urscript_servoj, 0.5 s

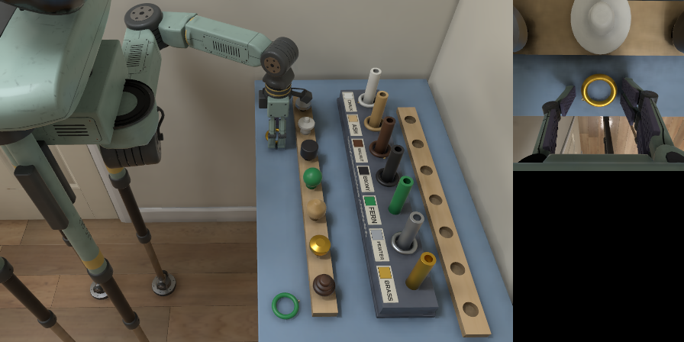R joints -97 93 83 128 83 93 -31, 540 206 20, 0 0 -100, 0 -100 0, 70. Torso joints 619. Base. Camera 475 -631 901, 1 62 -78, 100 -1 0
servoj([-1.7011, 1.6228, 1.4521, 2.2345, 1.4554, 1.6315, -0.5415])
rq_move(105)
set_torso([0.619])
set_base([0.000, 0.000, 0.0000])

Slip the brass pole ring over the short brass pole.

servoj([-1.7001, 1.6230, 1.4524, 2.2346, 1.4556, 1.6311, -0.5424])
rq_move(158)
